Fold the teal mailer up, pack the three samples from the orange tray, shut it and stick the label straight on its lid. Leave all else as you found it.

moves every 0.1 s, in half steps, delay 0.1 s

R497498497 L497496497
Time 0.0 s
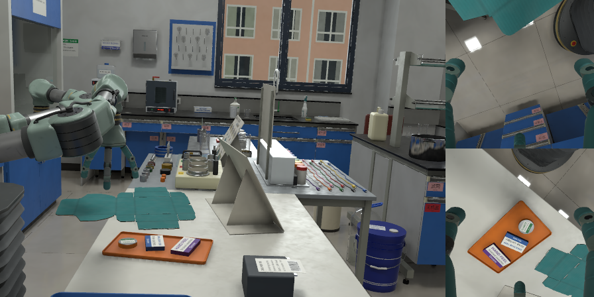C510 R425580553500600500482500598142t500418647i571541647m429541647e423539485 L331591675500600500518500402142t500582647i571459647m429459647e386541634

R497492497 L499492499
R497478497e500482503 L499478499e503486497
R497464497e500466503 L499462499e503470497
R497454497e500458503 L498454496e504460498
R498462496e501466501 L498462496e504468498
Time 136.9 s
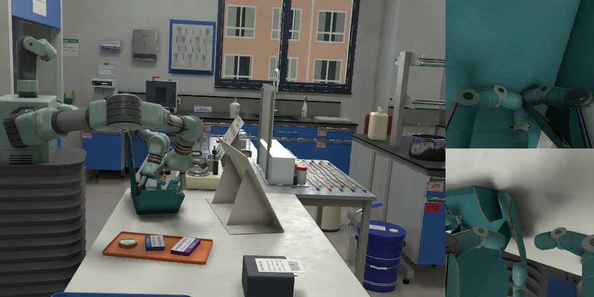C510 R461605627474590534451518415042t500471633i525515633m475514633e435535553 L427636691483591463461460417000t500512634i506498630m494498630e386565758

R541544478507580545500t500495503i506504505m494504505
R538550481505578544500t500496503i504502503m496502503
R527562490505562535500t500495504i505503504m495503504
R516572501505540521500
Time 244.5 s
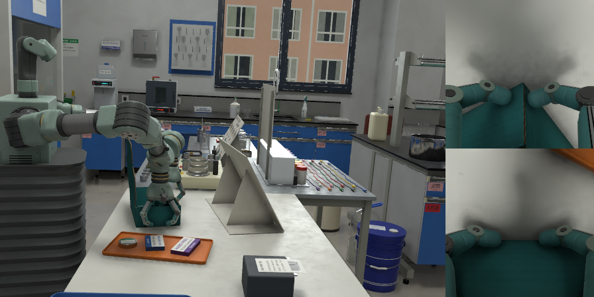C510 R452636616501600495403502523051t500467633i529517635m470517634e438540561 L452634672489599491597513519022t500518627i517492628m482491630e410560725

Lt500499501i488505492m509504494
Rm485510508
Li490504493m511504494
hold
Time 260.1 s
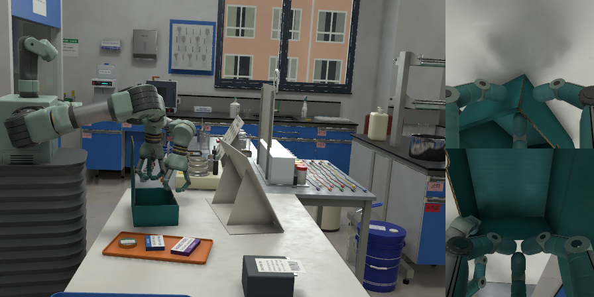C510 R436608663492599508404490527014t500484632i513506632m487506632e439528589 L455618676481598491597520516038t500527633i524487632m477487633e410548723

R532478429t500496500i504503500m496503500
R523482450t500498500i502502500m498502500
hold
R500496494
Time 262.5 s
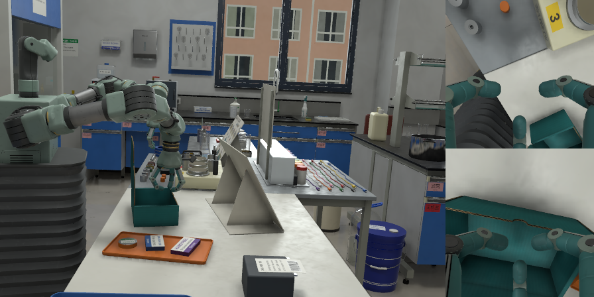C510 R457614644497600502504502400033t500476633i521513633m478513633e439529579 L432590734500600500598500517051t500534635i529483635m471483635e370530767

R521512484498414496500t500498500m499501500
R521512484498414496500
R520510485498418496500
R514506488499442499500
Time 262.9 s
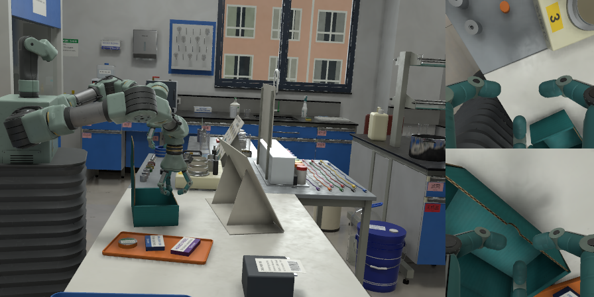C510 R461616642499600500553501415036t500474633i522513633m478513633e440530579 L432590734500600500598500517051t500534635i529483635m471483635e370530767

R506502494499470499500
R500500497
hold
hold
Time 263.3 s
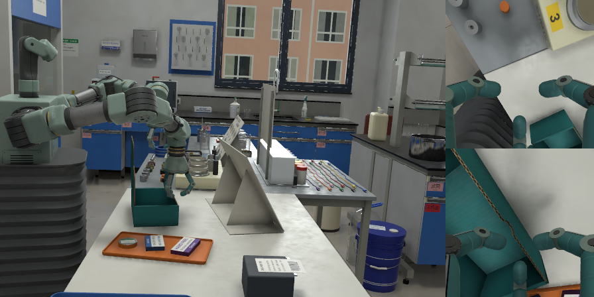C510 R463617641500600499568500427036t500474633i522513633m477513633e440531580 L432590734500600500598500517051t500534635i529483635m471483635e370530767

hold
hold
R497498497 L498496496
R497496494
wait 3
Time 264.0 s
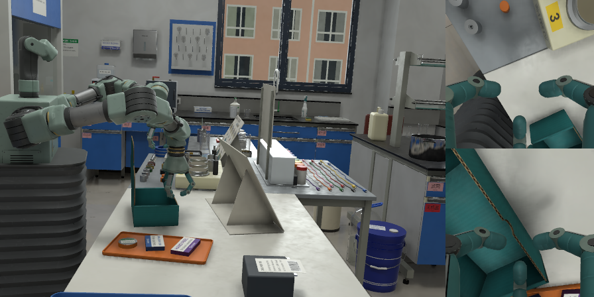C510 R463617640500600499568500427036t500474633i522513633m477513633e440531579 L432590734500600500598500517051t500534635i529483635m471483635e370530767

hold
R497520497t500501500m501499500
R497542497i499500500
R497560494t500503499i497498498m504498498
R498560496t500501500i500499500m500499500
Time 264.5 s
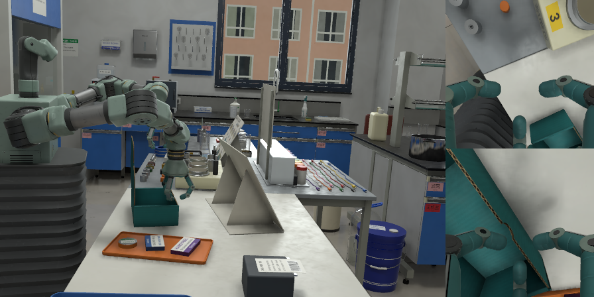C510 R462621640500600499568500427035t500474633i522513633m478513633e440532579 L432590734500600500598500517051t500534635i529483635m471483635e370530767

R498542496i500499500m500499500
Rm499500501
hold
Rt500504500i497499500m504498500
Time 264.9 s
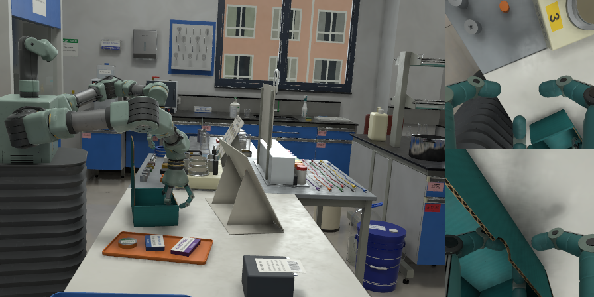C510 R462628640500600499568500427033t500475633i522512632m479512633e442538580 L432590734500600500598500517051t500534635i529483635m471483635e370530767

Rt500505500i496498500m505498500
Rt500505500m505498500
Rt500504500i496498500m505498500
Rt500503500i496498500m504497500
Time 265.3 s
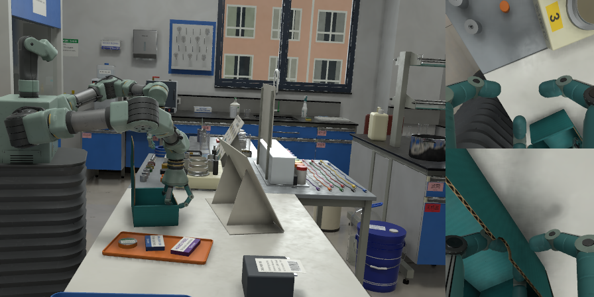C510 R462628640500600499568500427024t500480633i518510632m483510633e442538580 L432590734500600500598500517051t500534635i529483635m471483635e370530767

Rt500503500i496498500m504497500
Rt500504500i496498500m504497500
Rt500504500i496498500m505497500
Rt500504500i496498500m505498500
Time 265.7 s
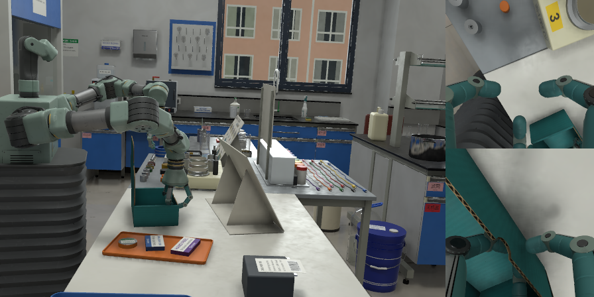C510 R462628640500600499568500427013t500485633i513508632m488506633e442538580 L432590734500600500598500517051t500534635i529483635m471483635e370530767

Rt500504500i496498500m505497500
Rt500504500i496498500m505497499
Rt500505500i496498500m505497499
Rt500505500i501500500m501500499
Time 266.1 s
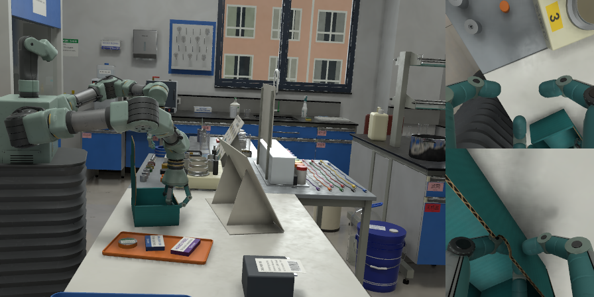C510 R462628640500600499568500427004t500489633i510506633m493503633e442538580 L432590734500600500598500517051t500534635i529483635m471483635e370530767

Rt500505500i501500500
Ri499499499m502500499
Rt500505495i490494493m509495493
Rt500510490i483490486m516490486
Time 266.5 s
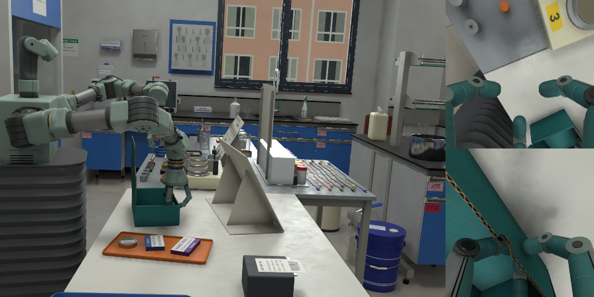C510 R462628640500600499568500427003t500493634i511507633m493505633e442538580 L432590734500600500598500517051t500534635i529483635m471483635e370530767

Rt500514487i479487481m521488480
Rt500513489i481489483m518490483
Ri480489483m518490483
Rt500510492i484491488m515493488
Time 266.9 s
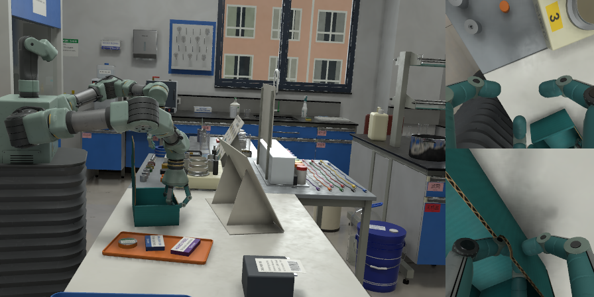C510 R462628640500600499568500427000t500493632i510506632m494502632e442538580 L432590734500600500598500517051t500534635i529483635m471483635e370530767

Rm514493488
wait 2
R498494484500522500500
R495490470500546500500
R492488459501564499500
R486488459501568499500
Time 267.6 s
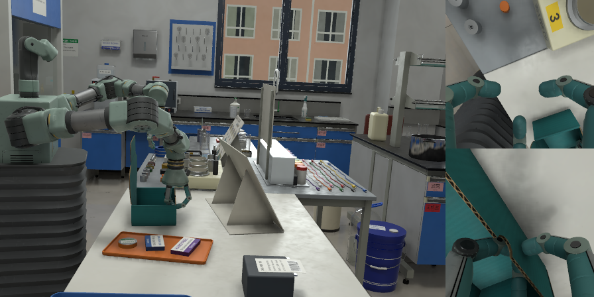C510 R462627636500600499552500414000t500493632i510506632m494502632e441537576 L432590734500600500598500517051t500534635i529483635m471483635e370530767

R484490462500568500500
R480492466500568500500
R477494469501570501500e494496472
R474496472501570501500e494498472 L499498499
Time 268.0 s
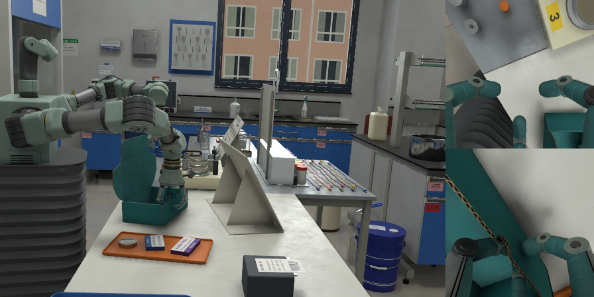C510 R460626631500600500518500402000t500493632i510506632m494502632e440537571 L432590733500600500598500517051t500534635i529483635m471483635e370530767

R471496475500570500500
R467498479500568500500
R464498485500568500500
R462498488501568501500
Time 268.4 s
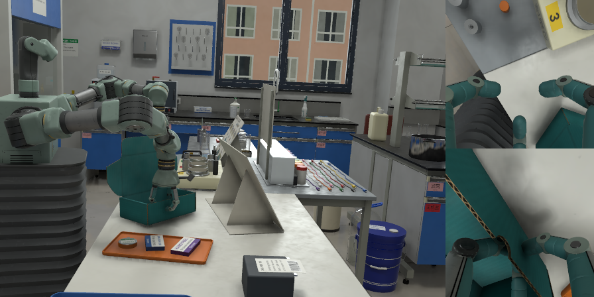C510 R455626627500600500477500403000t500493632i510506632m494502632e439536566 L432590733500600500598500517051t500534635i529483635m471483635e370530767

R462498491500570500500
R462496497500570500500t500511491i483490486m516492486
R462496502500570500500t500513489i481489483m518491483
R462498508501568501500t500514488i479488481m519490481
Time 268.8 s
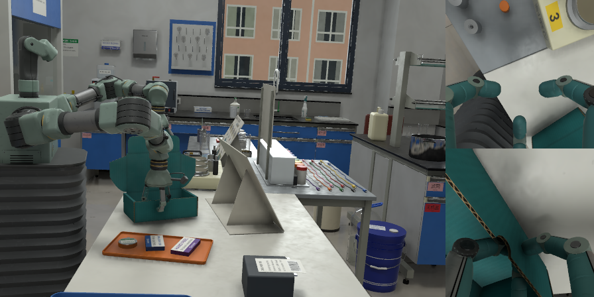C510 R448626626500600500435500424000t500493632i510506632m494502632e438537562 L432590733500600500598500517051t500534635i529483635m471483635e370530767

R461498512501568501500t500511491i483490486m516492486
R462498516500568500500t500510492i485491488m514493488
R464498521500570500500
R465498525500570500500
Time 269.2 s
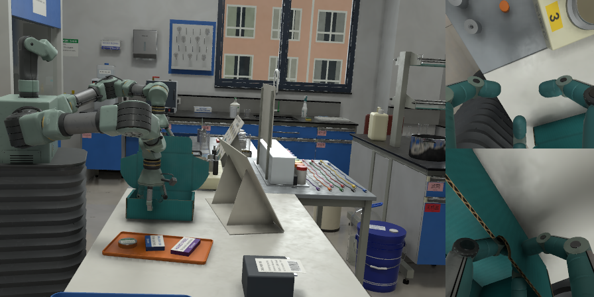C510 R442626629500600500410500456000t500493632i510506632m494502632e439540563 L432590733500600500598500517051t500534635i529483635m471483635e370530767

R468498528500570500500t500511491i483490486m516492486
R472496532500568500500t500513489i481489483m518491483e509510531
R477496536500568500500t500514488i479488481m519490481
R480498539501568501500t500511491i483490486m515492486
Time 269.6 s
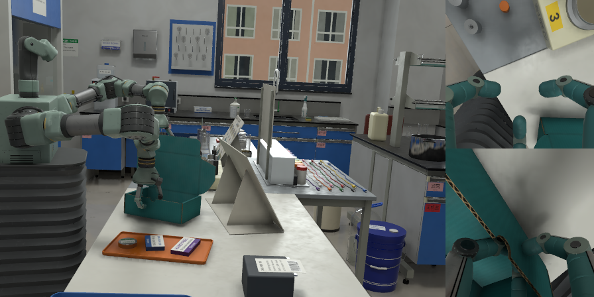C510 R437626633500600500400500491000t500493632i510506632m494502632e440542567 L432590733500600500598500517051t500534635i529483635m471483635e370530767

R482498541501570501500t500510492i485491488m514493488
R487498543500570500500
R491498547500570500500
R494500547501568499500
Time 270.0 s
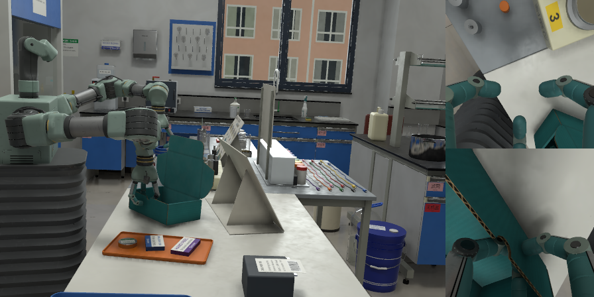C510 R435626640500600500405500532000t500493632i510505632m494502632e442545573 L432590733500600500598500517051t500534635i529483635m471483635e370530767

R500504547501568499500
R504506548501568499500
R509506548500570500500
R512506545500566500500
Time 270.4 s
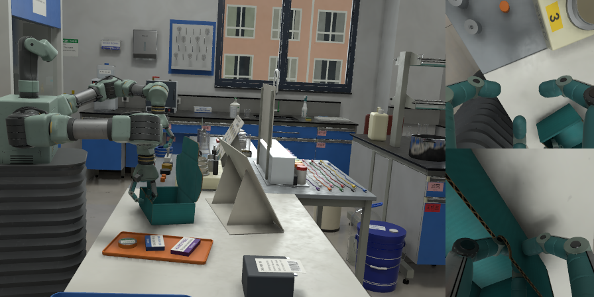C510 R435627650500600500430500571000t500493632i510506632m495502632e443550583 L432590734500600500598500517051t500534635i529483635m471483635e370530767

R511504529500546500500
hold
hold
hold
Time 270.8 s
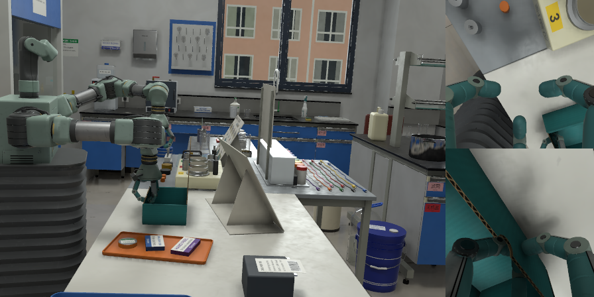C510 R437628654500600500445500584000t500493632i510506632m495502632e443552586 L432590734500600500598500517051t500534635i529483635m471483635e370530767

Rt500509492
R499496499t500503495i491495492m507497492
R499496499t500491501i503502498m493505499
R499492499t500484501i512507500m484511500
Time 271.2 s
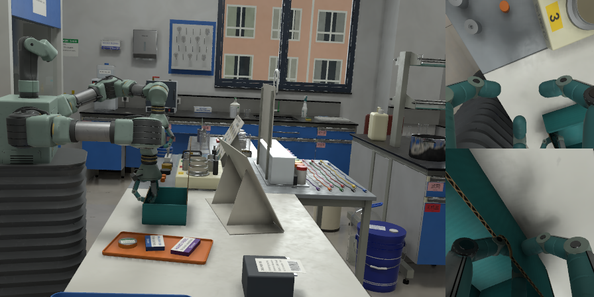C510 R437628654500600500445500584001t500492632i510505632m494502631e443552586 L432590734500600500598500517051t500534635i529483635m471483635e370530767

R497470497t500483503i514509502m483511502
R497446497t500487502i512507502m486509502
R497426497t500494500i506503501m494504501
R499426499i502501500
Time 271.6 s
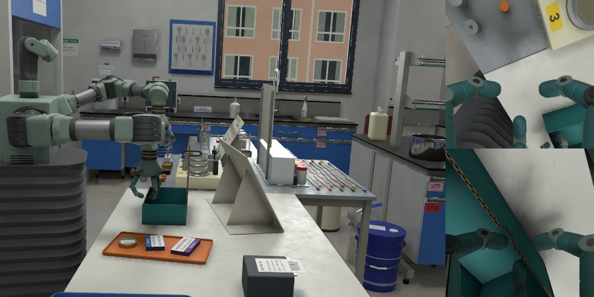C510 R437621654500600500445500584037t500474634i523513633m477513632e443548586 L432590734500600500598500517051t500534635i529483635m471483635e370530767

R499446499t500500499
hold
R498492496
hold
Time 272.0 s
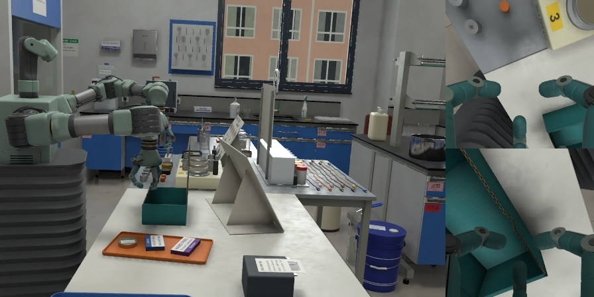C510 R437615654500600500445500584037t500473633i523513633m477513632e443544585 L432590734500600500598500517051t500534635i529483635m471483635e370530767

hold
hold
Rt500494506i505503506m494503506
Rt500480512i520512514m479512514
Rt500458515i532519515m467519515
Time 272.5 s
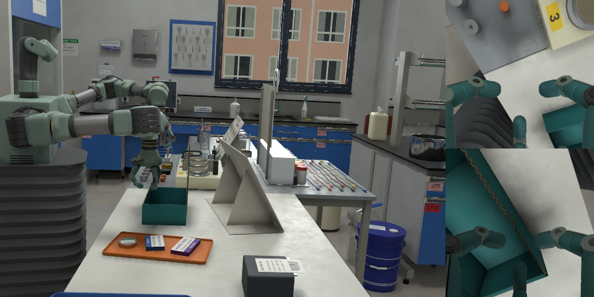C510 R437615654500600500445500584050t500467639i529516639m471517639e443544585 L432590734500600500598500517051t500534635i529483635m471483635e370530767

Rt500453508i538522509m462522509
Rt500468502
Rt500482498i519511498m481511498
Rm491505498
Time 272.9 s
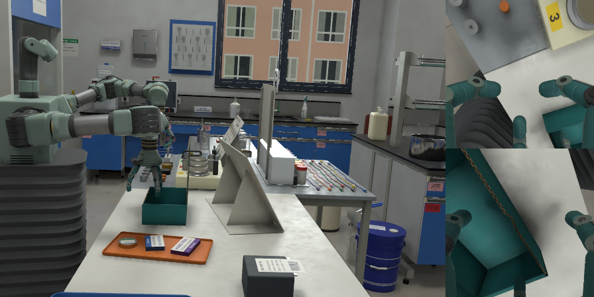C510 R437615654500600500445500584134t500424648i564537648m436537648e443544585 L432590734500600500598500517051t500534635i529483635m471483635e370530767

hold
R501496490500502500500t500501499i499500499m501500499
R519492454500508500500t500502500
R538488412500516500500t500504500i497498500m503498500
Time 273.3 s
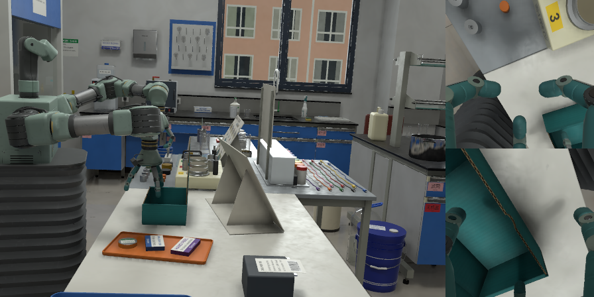C510 R437614653500600500446500584142t500420647i569540647m431540646e443543583 L432590734500600500598500517051t500534635i529483635m471483635e370530767

R547488382500522500500t500505501i497498502m504497502e485492389
R540492375500522500500t500511502i488493504m513492504e478490384
R532494383500520500500t500503500i496498500m503498500
R523496392500518500500t500504501i493496502m507496502
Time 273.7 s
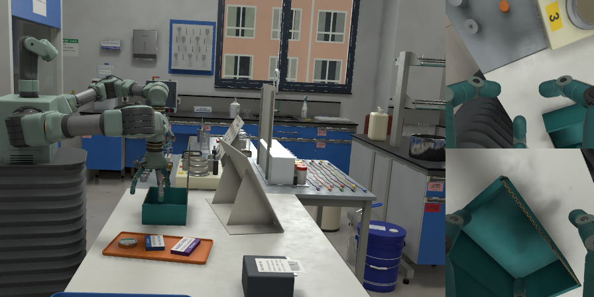C510 R445613635500600500456500590128t500427648i563536649m438536649e441542568 L432590733500600500598500517051t500534635i529483635m471483635e370529767

R519496399500518500500t500497498i505502497m496502497
R516498405500518500500t500501499i501500498m500500498
R515498409499518499500t500502499
R514498413499516499500t500505500i498499499m502499499
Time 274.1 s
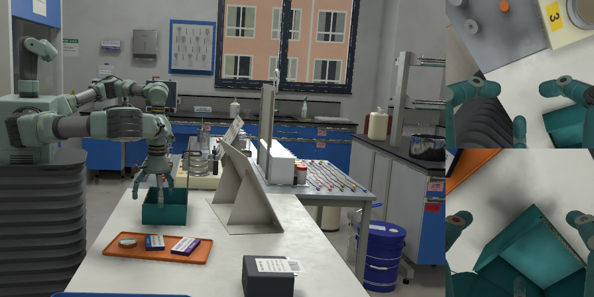C510 R449613616500600501467499595127t500428647i562536647m439535647e434542548 L432590733500600500598500517051t500534635i529483635m471483635e370530767

R515498418500516500500t500505500i497498500m504498500
R517498419500516500500t500504500i496498500m504498500
R521498420500518500500i496498500m504498500
R522496422500518500500t500506500i496498500m504498500
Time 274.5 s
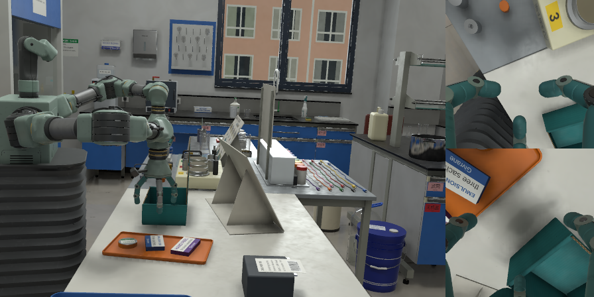C510 R452613603500600501476499597118t500433647i559534647m442533647e429543539 L432590733500600500598500517051t500534635i529483635m471483635e370530767

R528498422499520501500t500502500i496498500m504497500
R535498420499524501500t500505500i496498500m504497500
R546500414499528499500t500501500i496498500m504497500e475498471
R556502407499532499500t500506500i496498500m505498500
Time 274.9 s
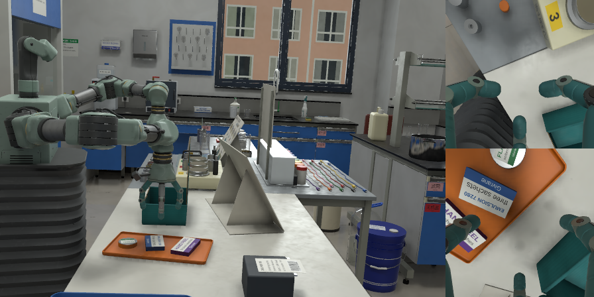C510 R458613590500600500488499599109t500437647i555532647m447530647e423544530 L432590733500600500598500517051t500534635i529483635m471483635e370530767

R569506397499538499500t500502500i496498500m505498500
R576512392500542500500t500502500i496498500m504498500
R574518397500542500500t500502500i496498500
R563518411499536499500i496498500
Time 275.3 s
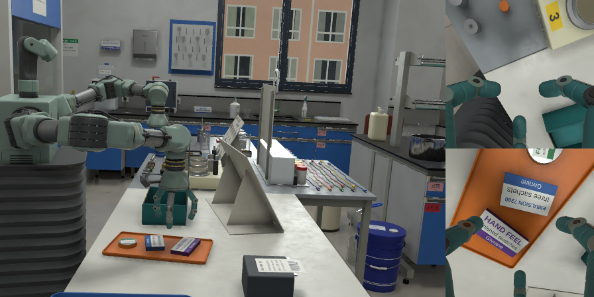C510 R472615570500600501514499599099t500441647i550529647m452528646e418546524 L432590733500600500598500517051t500534635i529483635m471483635e370530767

R538512443499522499500t500503500
R518504473i499499500m502499500
R503498494t500506500i491495500m510494500
Rt500502500i500499500m501500500
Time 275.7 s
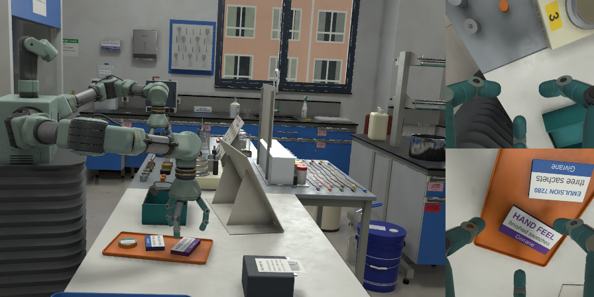C510 R477617562500600500524500597092t500444647i547527647m454526647e418547524 L433590733500600500598500517051t500534635i529483635m471483635e370530767

Rt500505500i493496500m506496500
Rt500499500i504502500m495503500
hold
hold
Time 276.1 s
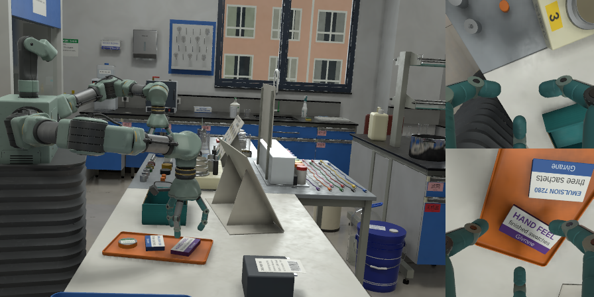C510 R477617563500600500524500597087t500447647i544525647m456525647e418547524 L432590733500600500598500517051t500534635i529483635m471483635e370530767

R499496504
hold
hold
R496498502500502500500
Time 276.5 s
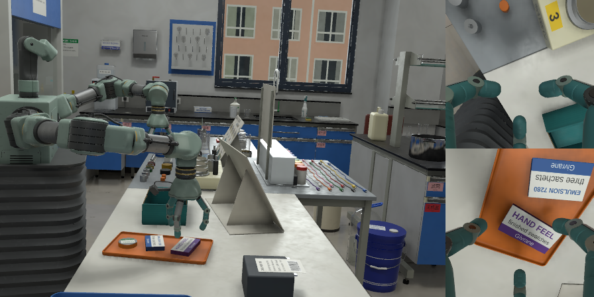C510 R477617563500600500524500597093t500446647i547527647m453527647e419547525 L432590733500600500598500517051t500534635i529483635m471483635e370530767

R497498500
hold
R497512500
R497538503500502500500
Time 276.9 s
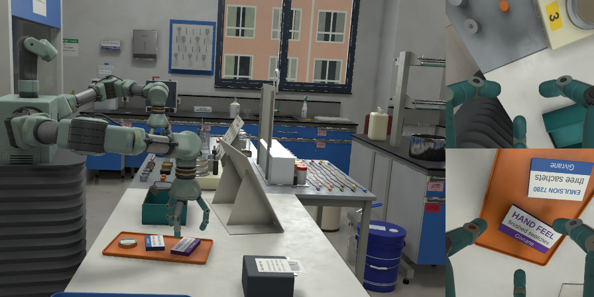C510 R477617563500600500524500597093t500446647i547527647m453527647e419547525 L432590733500600500598500517051t500534635i529483635m471483635e370530767

R497558503t500501500i499500500m501500500
R499562501500504500500
R499554501t500502500i497498500m503498500
R497546500t500506500i492495500m508495500
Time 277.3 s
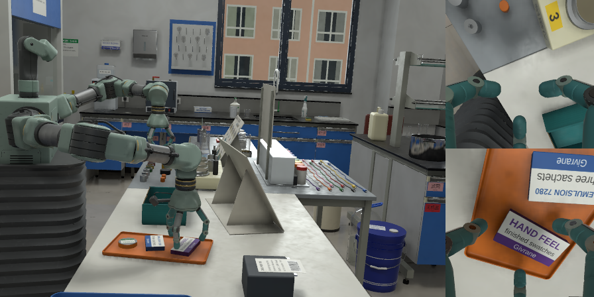C510 R477627563500600500526500597092t500446647i547527647m453527647e420551525 L433590733500600500598500517051t500534635i529483635m471483635e370530767

R497532500t500502500i498498500m503498500
R497518500t500499500i502501500m498501500
Rm496502500
hold
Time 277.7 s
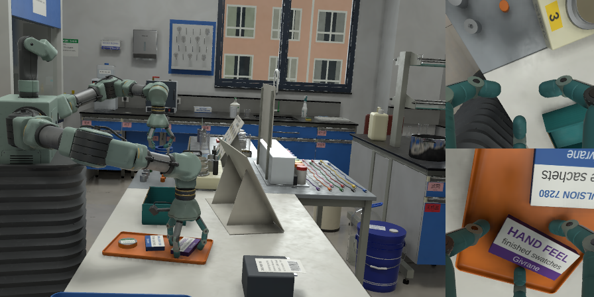C510 R478633563500600500526500596087t500448647i544525647m455526647e420554526 L432590733500600500598500517051t500534635i529483635m471483635e370530767

hold
Rt500502500i497499500m503498500
Rt500507499i491495499m509495499
Rt500512499i484491498m516491498
Rt500514498i483490497m518490497
